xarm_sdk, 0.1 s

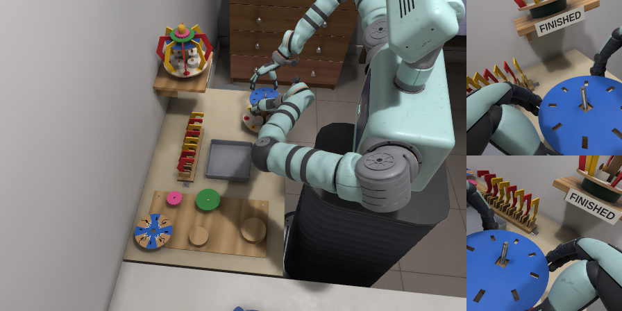R 383 -312 130, -10 39 -92, 98 22 -1, 71, tips 12 -3 104, 17 81 105, 3 81 106. L 359 -215 128, 9 -44 -89, -97 -25 2, 71, tips 13 3 104, 18 -81 105, 4 -81 106. Base. Camera 243 674 1082, 15 -56 -81, -97 -25 0
right.set_servo_cartesian([383.3, -312.3, 130.5, -179.2, -23.5, 102.3])
right.set_gripper_position(753)
right.move_thumb(12.4, -2.9, 104.4)
right.move_index(17.4, 81.2, 105.3)
right.move_middle(3.0, 81.0, 105.6)
left.set_servo_cartesian([358.8, -214.6, 128.4, 178.5, -26.6, -74.6])
left.set_gripper_position(753)
left.move_thumb(12.5, 2.8, 104.4)
left.move_index(17.7, -81.5, 105.0)
left.move_middle(3.6, -80.9, 105.5)
base.move(0.0, 0.0, 0.0)

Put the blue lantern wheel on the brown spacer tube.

right.set_servo_cartesian([383.5, -311.8, 125.4, -179.2, -23.5, 102.2])
right.set_gripper_position(740)
right.move_thumb(13.3, -2.3, 104.6)
right.move_index(17.3, 80.1, 105.3)
right.move_middle(3.0, 80.8, 105.6)
left.set_servo_cartesian([358.8, -214.7, 123.1, 178.5, -26.6, -74.6])
left.set_gripper_position(742)
left.move_thumb(12.7, 1.8, 104.8)
left.move_index(18.0, -80.6, 105.1)
left.move_middle(3.5, -81.5, 105.5)
